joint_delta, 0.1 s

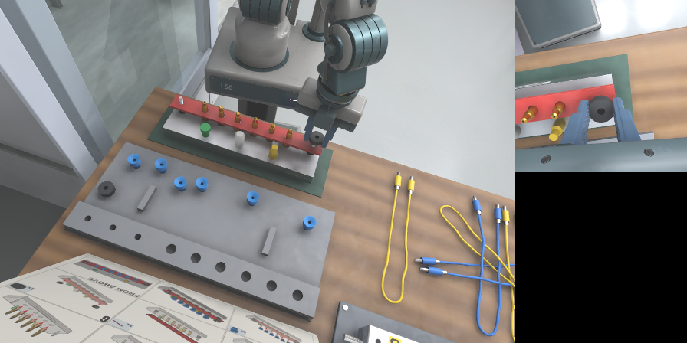R joints 5 12 36 126 -9 45 -131, 387 171 78, -1 0 -100, 21 98 0, 27. Torso joints 474. Camera 812 80 588, -53 -2 -85, -18 98 9

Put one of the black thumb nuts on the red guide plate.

R496508497504493490507488
